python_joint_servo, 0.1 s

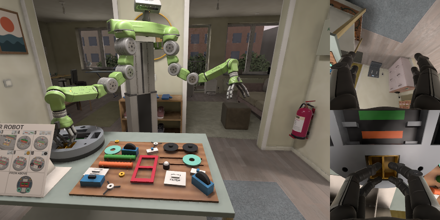R joints 68 9 45 41 141 118 11, 257 -642 85, 1 0 -100, 48 88 1, 13, tips 18 -15 146, 18 15 146, -18 15 147, -18 -15 146. L joints 37 10 42 67 155 129 -5, 549 455 222, 41 -14 -90, 32 95 0, 126, tips 18 74 147, 18 -74 147, -18 -74 147, -18 74 147. Torso joints 784. Base. Camera 1175 -658 506, -77 55 -31, 59 81 -1
right.servo_j([1.187, 0.150, 0.789, 0.722, 2.454, 2.056, 0.194])
right.gripper.move(0.013)
right.move_thumb(0.018, -0.015, 0.146)
right.move_index(0.018, 0.015, 0.146)
right.move_middle(-0.018, 0.015, 0.147)
right.move_ring(-0.018, -0.015, 0.146)
left.servo_j([0.646, 0.179, 0.730, 1.162, 2.703, 2.249, -0.081])
left.gripper.move(0.126)
left.move_thumb(0.018, 0.074, 0.147)
left.move_index(0.018, -0.074, 0.147)
left.move_middle(-0.018, -0.074, 0.147)
left.move_ring(-0.018, 0.074, 0.147)
torso.move(0.784)
base.move(0.000, 0.000, 0.000)

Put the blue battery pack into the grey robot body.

right.servo_j([1.132, 0.058, 0.907, 0.796, 2.401, 2.176, 0.200])
right.gripper.move(0.014)
right.move_middle(-0.018, 0.016, 0.146)
right.move_ring(-0.018, -0.015, 0.147)
left.servo_j([0.647, 0.181, 0.729, 1.160, 2.704, 2.247, -0.081])
